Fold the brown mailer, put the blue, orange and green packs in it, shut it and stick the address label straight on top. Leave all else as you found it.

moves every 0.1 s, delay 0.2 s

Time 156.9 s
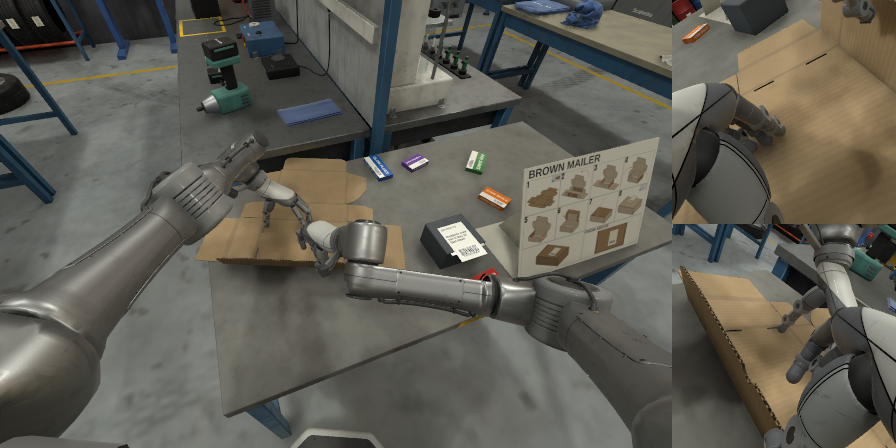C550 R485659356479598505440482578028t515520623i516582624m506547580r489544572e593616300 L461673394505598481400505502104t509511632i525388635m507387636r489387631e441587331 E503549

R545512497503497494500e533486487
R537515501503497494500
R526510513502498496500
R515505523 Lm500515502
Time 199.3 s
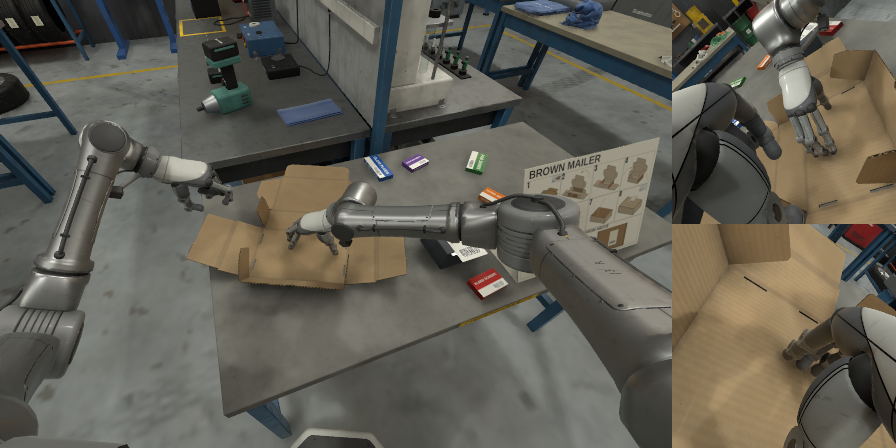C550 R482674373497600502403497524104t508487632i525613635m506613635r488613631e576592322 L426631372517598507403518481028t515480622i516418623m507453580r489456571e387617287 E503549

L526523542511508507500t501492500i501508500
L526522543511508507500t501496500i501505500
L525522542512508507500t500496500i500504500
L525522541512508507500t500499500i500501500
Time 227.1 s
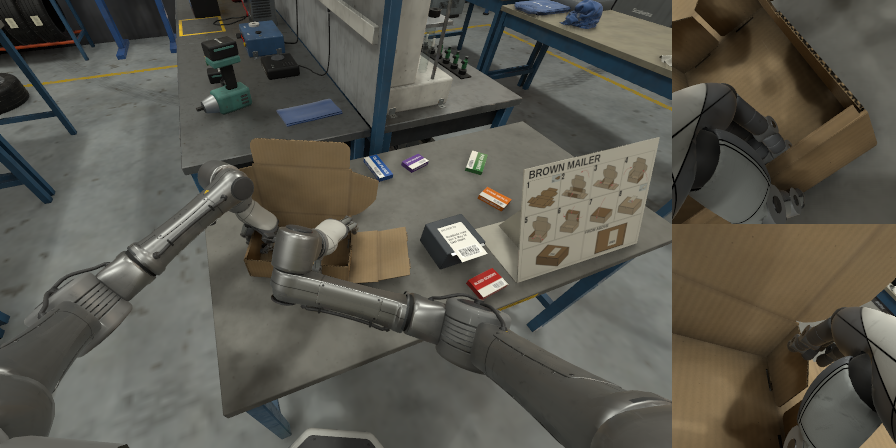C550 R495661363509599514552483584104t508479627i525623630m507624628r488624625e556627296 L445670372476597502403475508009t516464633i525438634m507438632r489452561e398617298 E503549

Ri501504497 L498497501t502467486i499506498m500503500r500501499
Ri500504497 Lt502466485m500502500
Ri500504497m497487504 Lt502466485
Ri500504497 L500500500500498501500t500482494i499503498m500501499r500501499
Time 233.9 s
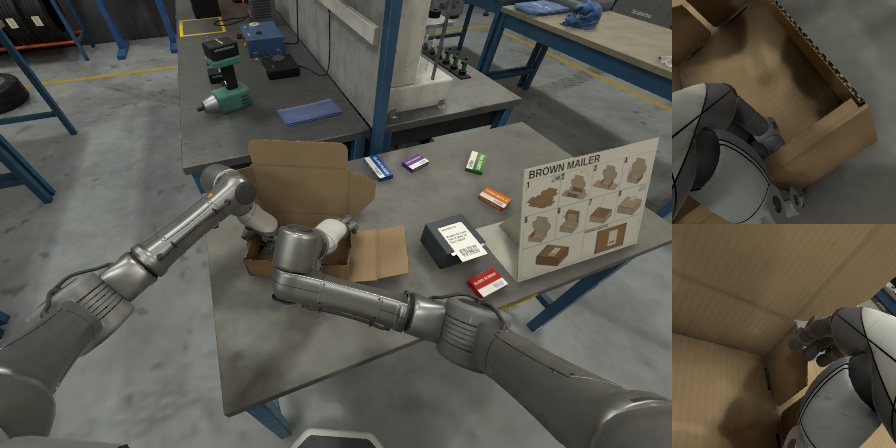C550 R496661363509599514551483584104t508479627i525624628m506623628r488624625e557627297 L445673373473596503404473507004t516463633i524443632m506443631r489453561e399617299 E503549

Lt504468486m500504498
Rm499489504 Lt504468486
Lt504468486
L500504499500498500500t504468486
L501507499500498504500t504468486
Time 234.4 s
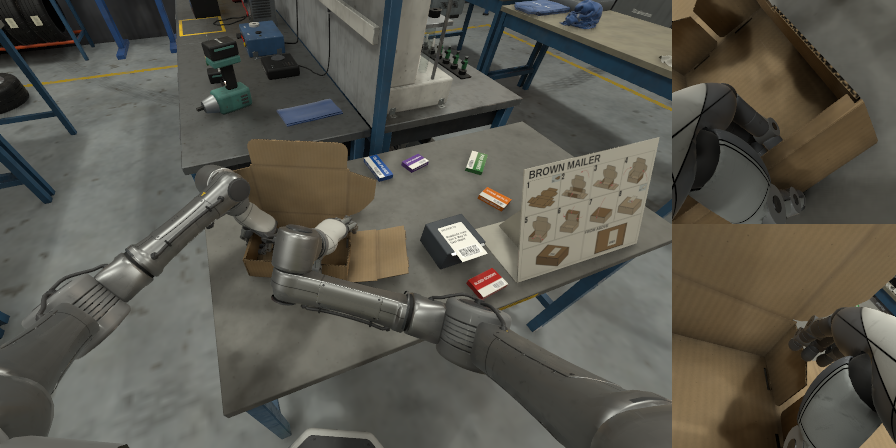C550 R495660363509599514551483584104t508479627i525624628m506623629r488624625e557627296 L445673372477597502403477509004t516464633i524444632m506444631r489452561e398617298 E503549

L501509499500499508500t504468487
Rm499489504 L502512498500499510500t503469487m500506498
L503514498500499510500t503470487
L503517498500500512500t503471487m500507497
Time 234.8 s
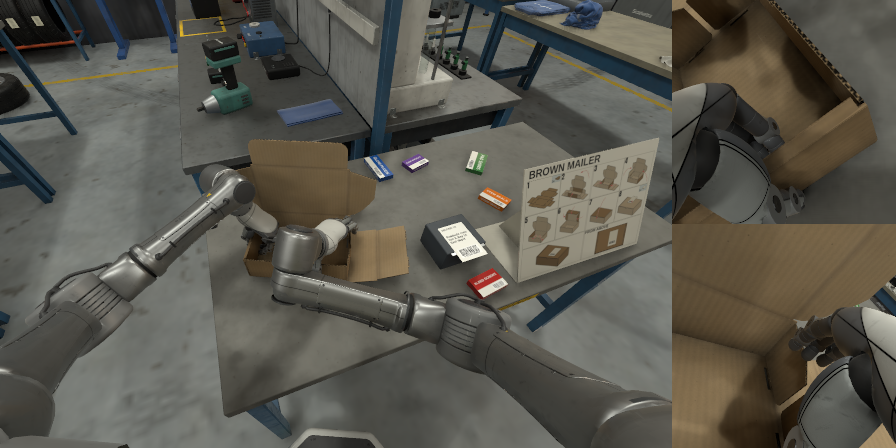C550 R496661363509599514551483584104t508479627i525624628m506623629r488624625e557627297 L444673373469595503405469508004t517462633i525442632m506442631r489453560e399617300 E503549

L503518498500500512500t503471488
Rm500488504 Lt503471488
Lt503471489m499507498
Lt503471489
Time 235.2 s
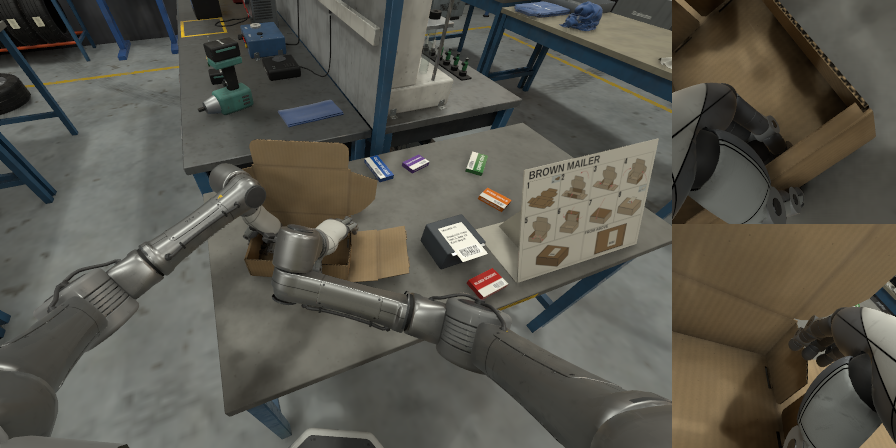C549 R496661364509599514551483584104t508479627i525624628m506625629r488624625e557628297 L445674374463593504407463507005t517463631i525442631m507442631r489453560e401617302 E503549

Lt503471489
Rm500487504 L503513497499500508500t502478493i499504500m499504500
L503505497499500505500t501483496i499501501m500502501
L503496498499500503500t501487498i500499502m500500502e502502500
Rm500488504 L503488498499500501500t500490499i500498502m500498502
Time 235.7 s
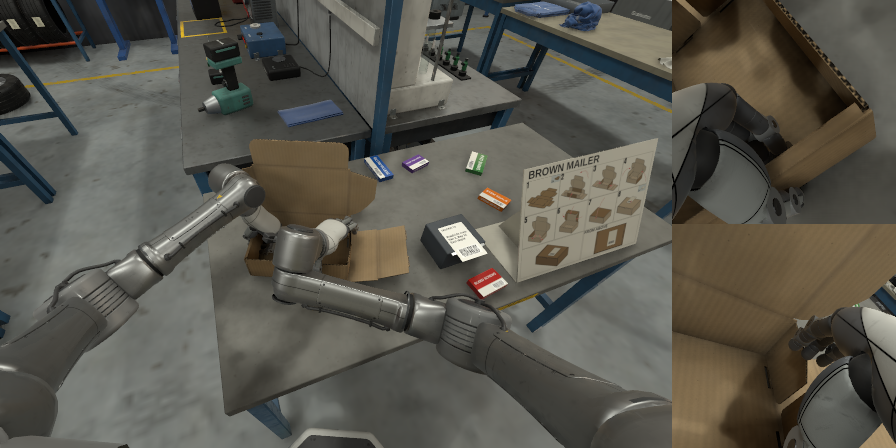C549 R496661364509599514551483584104t508479627i525624628m506624629r488624625e557628297 L445674374464593504407464507005t517463632i525442631m506442631r489453560e401617301 E503549

L503483498500500499500t500494499i500498501m500498501
L502483499500500496500t500497499i500498501m500498501
L500485500499500493500t500498499m500497501r500501501
Rm502488504 L497486500499499491500t500501500i501495501m500494502r500503508
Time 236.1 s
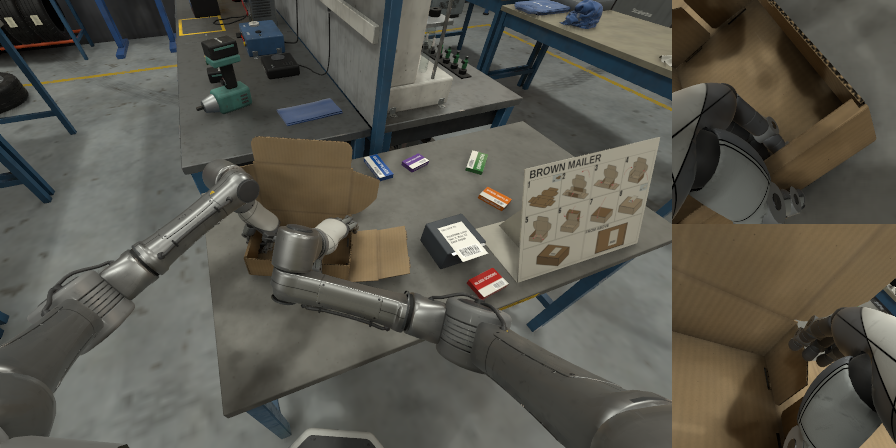C550 R496660363509599514552483584104t508479627i525624628m505624629r488624625e557627296 L445669372468595502406468507008t516464634i525439634m506440633r489453560e399616299 E503549

Rm502487504 L496487500499499489500i501495501r500504510
L496491500499499489500t501497500r500504509
Lt501496500r500502506
Lt501495499r501503504
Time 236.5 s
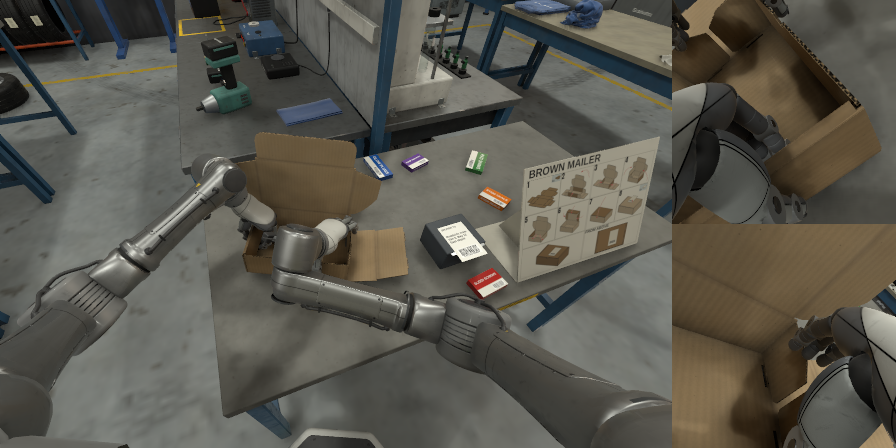C550 R495660363509599514552484584104t508479627i525624628m507625629r488624625e556627296 L445664372479598501403479508019t515469635i525434635m506434635r489454568e396616298 E503549

Rm500486503 Lt501495499
Li500501500
R501500500500500500500m499486504 L501499500500500500500r500501501
Lt501495499i500502500m501501500r500501501
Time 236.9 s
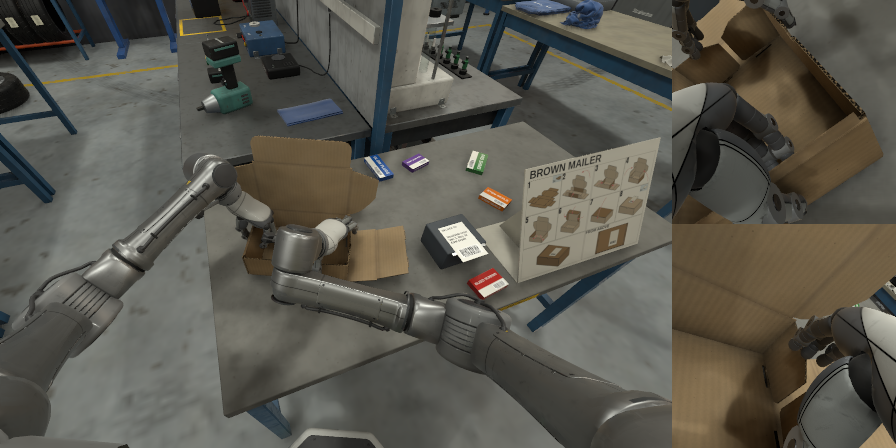C550 R496660363509599514552483584104t508479627i525624628m508625629r488624625e557627296 L445663372484599501402484508019t516467635i526432636m506432635r489457576e396616297 E503549

Lr500501500
R501500498m500507498 L501499498r500500497
Rm500512497 Lr500499496
Rm500511497 Li499503499r500499496
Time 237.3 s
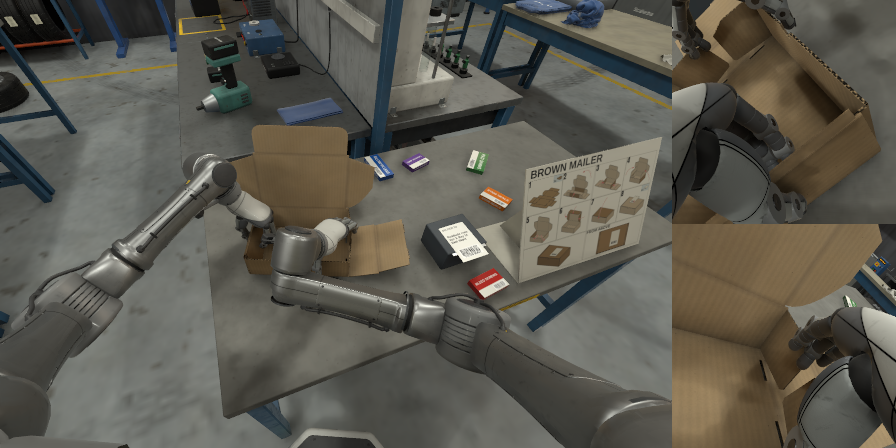C550 R496661362510598515551482584104t508479627i525624628m507611632r488624625e557627295 L445663371484599501402484508018t516467635i526432636m507433636r490458577e396615296 E503549

Rm500506498 Lt501495499r500499496
R504495498500495500500
R508488496501488500500 Li500503499m499501500
R511483494501484501500 Lm499501499
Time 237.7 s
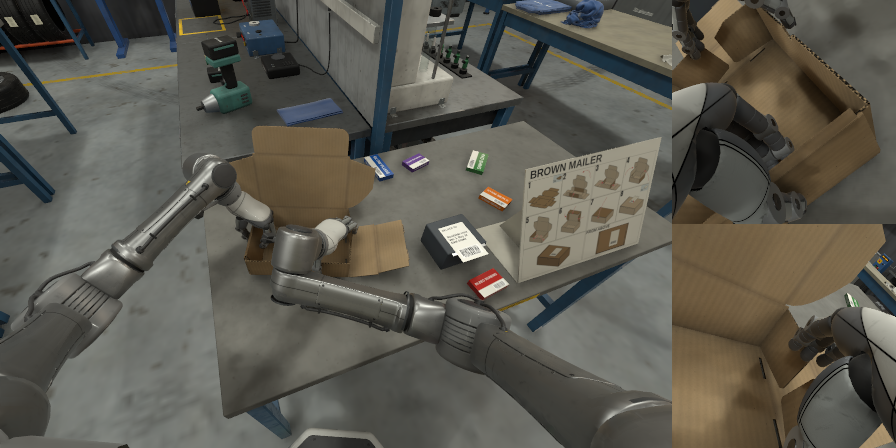C550 R496660362509599514552483584104t508479627i525624628m507623629r488624625e557627295 L445663371484599501402484508018t516467635i525432636m507433636r490457572e395616296 E503549

R512483495501483501500 Lt501495498
R511488501501486500500 Lr499500500
R510494510500489500500e523490508 Li500503499
R510497516499492501500e518489509
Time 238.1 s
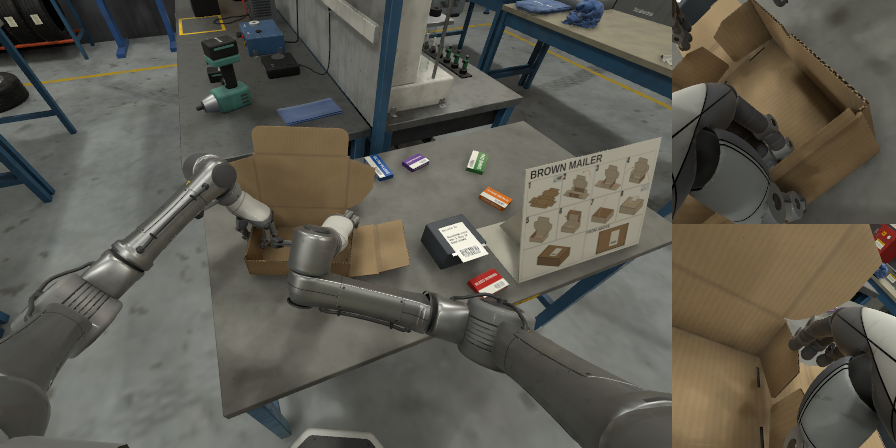C550 R499655361506598517534482592104t508479627i525624628m507624629r488624625e568627296 L445663371485599501402485508017t516466635i526432636m507433635r489457571e395616296 E503549

R511499518499494501500e516490508 Lt501495499m500500501
R508502513499496501500e510493504 Li499503499
R504507505498498501500 Lr501500501
R502510500497499501500
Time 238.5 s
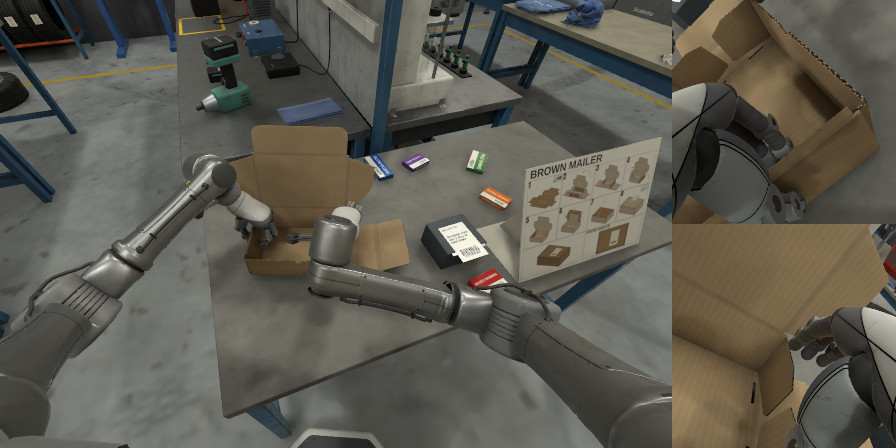C550 R503653367503599516521483596104t508479627i525624628m507624629r488624625e576622299 L445663371485599501402485508016t516466634i526433635m507433635r489457571e395615296 E503549

R501512499497500501500
R501511499497500501500 Li500504499
R501511499497500501500 Lt501496500
R499510500498504501500
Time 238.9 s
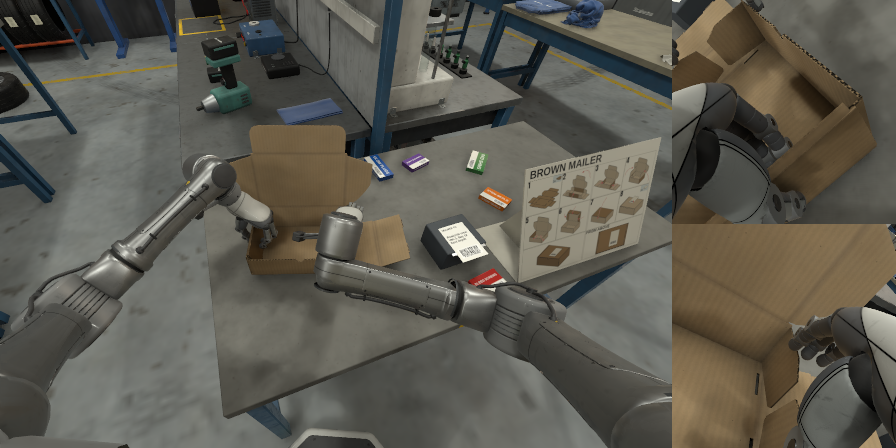C550 R503657368502599513520487597104t508479627i525624628m507624629r488624625e577623298 L445664371485599501402485508016t516465634i525432635m507433636r489457571e395616296 E503549

R497509502498508500500m500496502 Lt501496500
R494508503498511500500m501494503
R494508503498512500500m501492504
R494508502498512501500t500502501i500499501m502495502r500498501 Lt501497499
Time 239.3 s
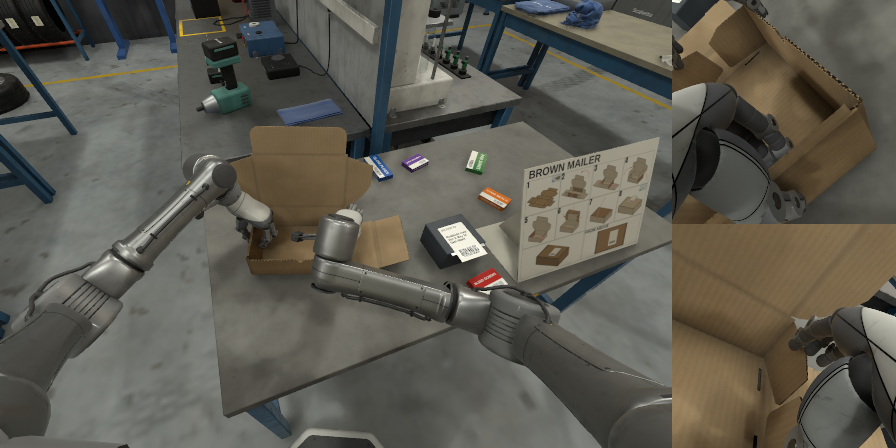C550 R502659369502599513526487596104t508479627i525624628m506630626r488624625e573624298 L445663372484599501402484508016t516466635i526433635m507433636r489456571e395616297 E503549

R495508502497512501500t500506502i500497501r500496503
R496507501496509501500t500510504i500495502m501493502 Li499503499
Rt500507503i500497501e492498504 Lt501496498
Rt500506502
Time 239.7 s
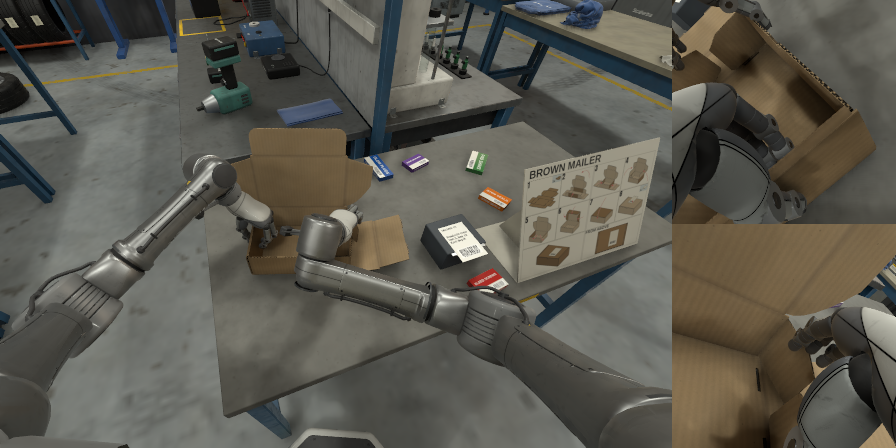C550 R500661370505599513541486590104t508479627i525623629m506632625r488623626e565625298 L445664372485599501402484508016t516466635i526434635m507433636r489456572e395616297 E503549

Rt499505502
Rt499505502 Lt501496499i500500501m500501500
L501500500500498502500t500499500i500498501m500505500
L500501500500494504500m500506499
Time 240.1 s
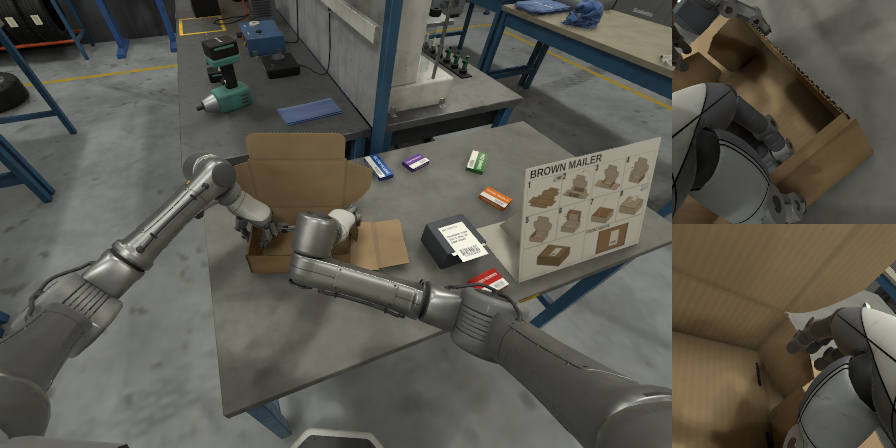C550 R500661370505599512544487589104t508482628i525620630m506631624r489620628e563625299 L445663372485599501402485508017t516467634i525435635m507433636r489456572e395616297 E503549

Rt500505502 L500501501501492506500m500506500
Rt500505501 L499501501501492507500t501490498i500506499m500504498r500500499
Rt500505501 L499501501501494505500t502478493i499512497m499510495r500500497
Rt499505501 Lt504468487i498517494m499515491
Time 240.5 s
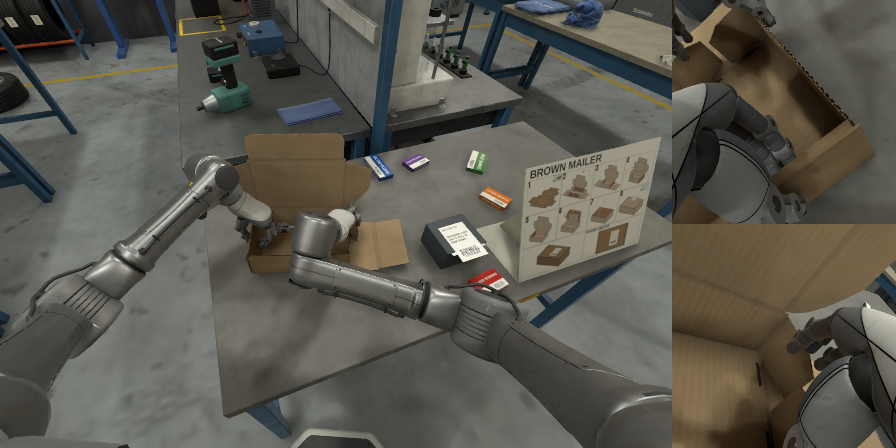C550 R500661370505599512544487589104t508481628i525620630m507631624r489620628e563624299 L445664372480598500402480501017t516468634i525433636m507436636r489456572e396616297 E503549

Rt499504501i500499500r500499500 L500500499t503470487m499515491r500500497
Rt499504501 Lt503471487i498513494m499516492r500500497
Rt499504501 Lt502472488r500500497
Rt499504501 Lt502472488r500500497
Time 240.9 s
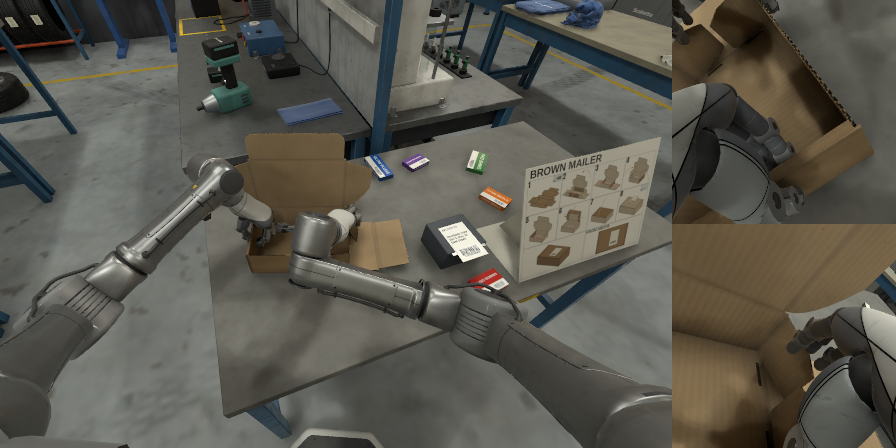C550 R500661370506599512544487589104t508483628i525619630m507631624r489620628e563624299 L444664372476597499403476496005t517461633i525439634m507439634r489456568e396616296 E503549

Rt499503501i500501500 Lt502472488r500500497
Rt499503501 Lt502472487i497512495m501514492r500499497
Rt499502501 Lt502471487r500499497
Rt499502501i500501500 Lt502472487
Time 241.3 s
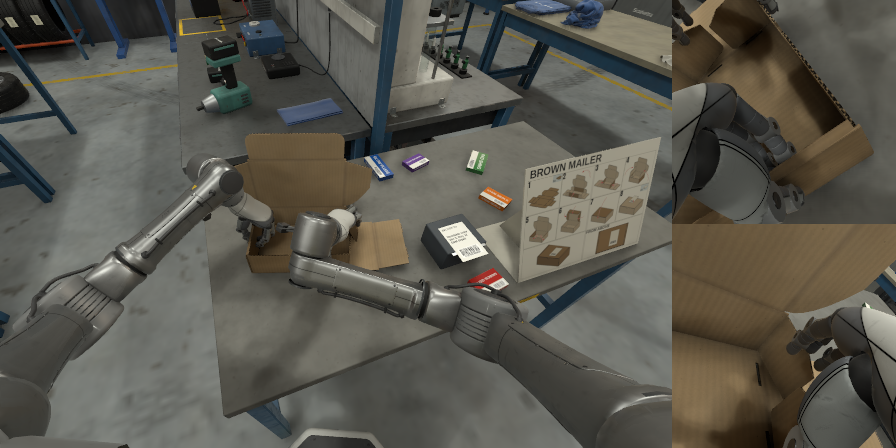C550 R500661370506599512544487589104t508483628i525619630m507631624r489619628e563624299 L444664372476597499403476496005t517461633i526440634m505440634r490456565e396616296 E503549

Rt500501501m500494503 Lt502472487r500499498
L500499499500500497500t502472487m498514493
Rt500501500i500501499 L499497499500500490500t501472487r499499499
Rt500501500 L498496500500500485500t501472488r499499499
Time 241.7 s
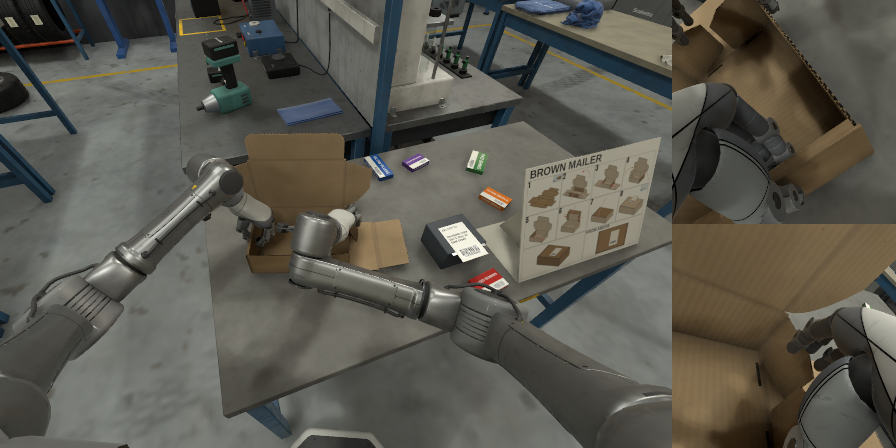C550 R500661370506599512544487589104t508481628i525620630m507631624r489619628e563624299 L444664372476597499403476496004t517461633i525440634m508440634r489455562e396616296 E503549

L497496500501500483500t501473488
L497496500501500483500t501473488m499515492
R501503499t500502501i500500501 L498496499501500483500t501474488
Rt500503501i500499501 L499499499500500487500t500475489i498514494
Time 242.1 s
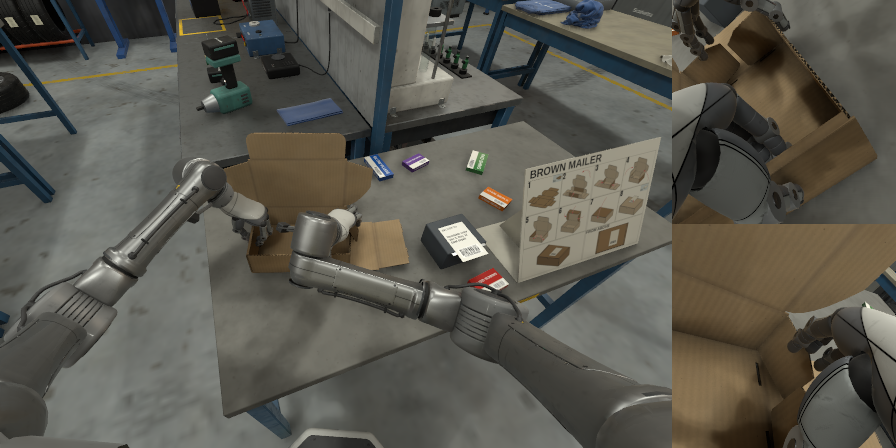C550 R500661370506599512545487589104t508481628i525621629m506632624r489619628e563624299 L443663372494600500400494496004t517459632i525439634m507439635r489454560e394618293 E503549

Rt500503501 L500502499500500493500t500475489
Rt500503501 L500505499t500475489m496515491
Rt500501501 L501506499t500475489i497513494
Ri500501500 L501506500t500475489
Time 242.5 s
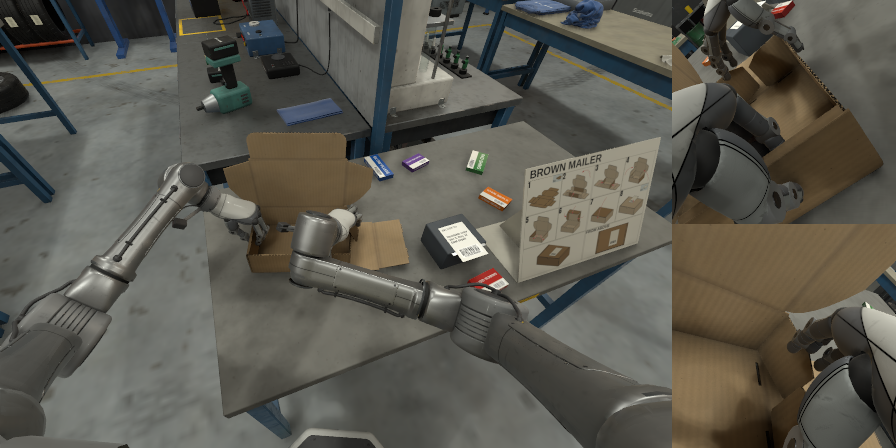C550 R500661370506599512545487589104t508482628i525621630m506632624r489619628e563624299 L443663372512599501401512497003t517459632i526439634m510440635r488454560e393619290 E503549

Rt499500500i500501499 L502506500t500475489
Rt500502501 L501508500t500475489
Rt500503501i500499500 L501510499t500475489
Rt500504501m499493503 L501511499t503473488m498514492
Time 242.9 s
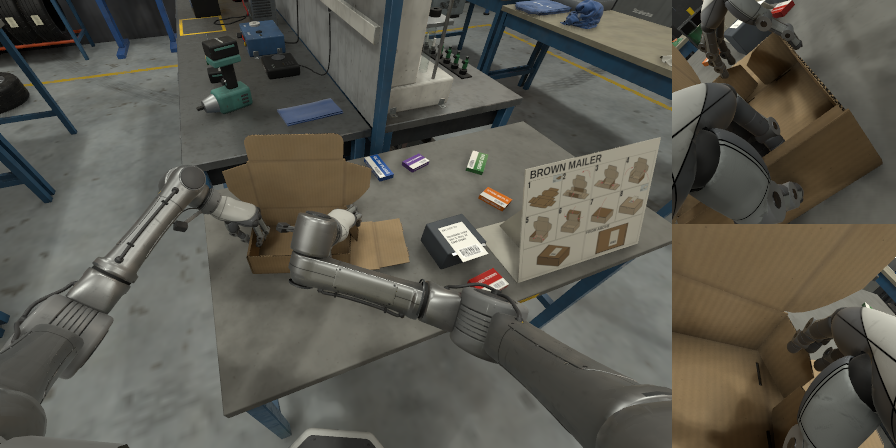C550 R500661371506599512545487589104t508481628i525621630m507632624r489619628e563625299 L443665373512599501401512497003t517459632i526440634m507440635r488453560e393620290 E503549

Rt500505501i500498501m499492503 Lt503473488
Rt499504501 L501511499498499500500t503474488
Rt499503501 Lt503474488i497513495
Rt499501500 Lt503474488
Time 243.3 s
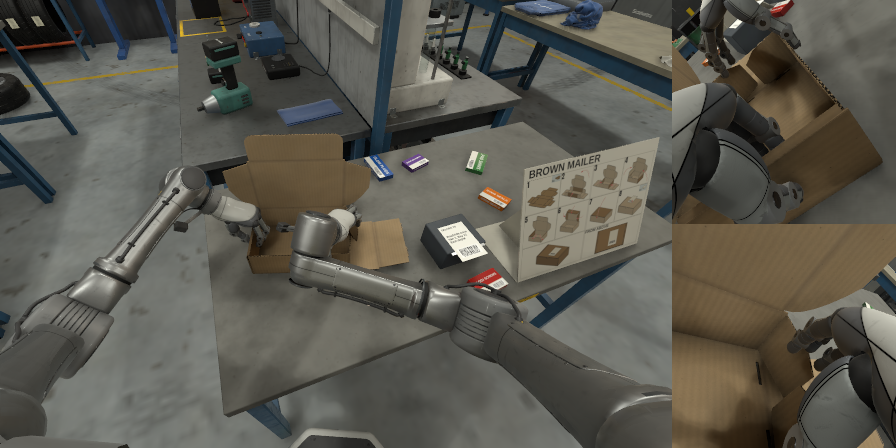C550 R500661371506599512544487589104t508484629i525620630m508632624r489619628e563625300 L443665373512599502401512497003t517459632i526440634m506440635r488453559e393620291 E503549

Rt499500500i500501500m499493503 L501512499t502479491i498510496m500511494
Rt499499500i500502500 Lt501483493i498508497m500509495
Ri500502499 L501513499t501486495i499507497m500508496
Rr500499501 L501514499t501487496i499506498m500507497
L501515499t500489497i499505498m500506497
